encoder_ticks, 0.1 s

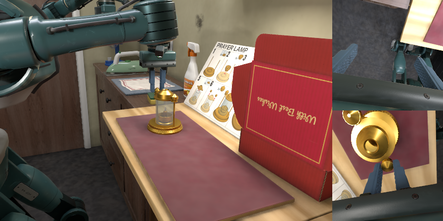R joints 99 6 -95 80 -80 88 -14, 463 37 137, -1 0 -100, -100 5 1, 22. L joints 116 70 -84 113 -69 113 -132, 359 323 280, 0 0 -100, 0 -100 0, 110. Torso joints 351. Base. Camera 169 -777 363, 35 87 -33, 93 -37 2
3173,2120,972,2954,1135,3052,1884,22,3363,2842,1091,3334,1264,3338,549,110,351,0,0,2048

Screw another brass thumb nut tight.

3178,2123,965,2959,1141,3046,2061,16,3363,2842,1091,3334,1264,3338,549,110,351,0,0,2048
